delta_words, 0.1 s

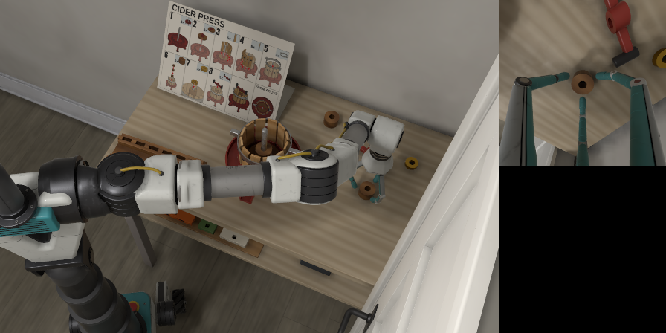R 342 1563 831, 0 100 0, 98 0 -22, 61, tips 0 -37 199, 32 19 199, -32 18 199. Base. Camera 1595, 0 87 50, 100 1 0

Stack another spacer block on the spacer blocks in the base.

R down 6 tipaway 0t500500500i501500500m500500500
